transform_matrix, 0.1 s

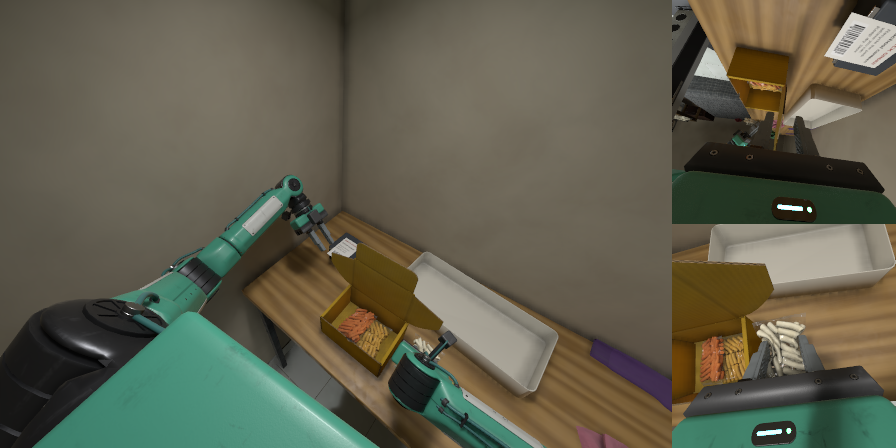R 455 -11 152, 61 -8 -79, -16 -99 -3, 43. L 595 368 229, -10 -70 -71, 99 -15 1, 30. Base. Camera 126 45 843, 63 38 -68, 52 -85 0
right matrix: 0.777 -0.162 0.609 0.455 -0.144 -0.986 -0.079 -0.011 0.613 -0.026 -0.789 0.152; gripper: 0.043
left matrix: 0.114 0.989 -0.097 0.595 0.700 -0.149 -0.698 0.368 -0.705 0.012 -0.710 0.229; gripper: 0.030
base: 0.000 0.000 0.000

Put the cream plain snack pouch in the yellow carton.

right matrix: 0.786 -0.154 0.599 0.442 -0.169 -0.985 -0.031 0.022 0.595 -0.076 -0.800 0.183; gripper: 0.042
left matrix: 0.117 0.989 -0.095 0.595 0.701 -0.150 -0.697 0.368 -0.703 0.014 -0.711 0.228
